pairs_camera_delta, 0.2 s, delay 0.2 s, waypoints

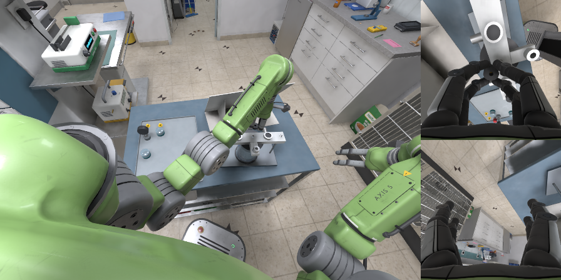R 504 81 523, 30 22 93, -89 -27 36, 126, tips 18 -74 147, 18 74 147, -18 74 147, -18 -74 147. L 189 -63 677, 0 54 84, -29 81 -52, 4, tips 19 11 146, 18 -9 146, -18 -10 146, -18 10 146. Base. Head 23 57. Camera 765, 0 -54 -84

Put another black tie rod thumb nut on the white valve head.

R: position x=+0 y=+0 z=+0 rotation rx=+0.3 ry=-0.4 rz=-0.1 thumb thumb_x=+0 thumb_y=+0 thumb_z=+0 ring ring_x=+0 ring_y=+0 ring_z=+0 | L: position x=+88 y=+13 z=-1 rotation rx=-0.3 ry=+1.8 rz=+2.7 grip=-4 thumb thumb_x=+0 thumb_y=-3 thumb_z=-1 index index_x=+0 index_y=+5 index_z=-2 middle middle_x=+0 middle_y=+5 middle_z=-2 ring ring_x=+0 ring_y=-4 ring_z=-2 | base forward=+0 left=+0 turn_left=+0.0 | head pan=-0.1 tilt=+0.0
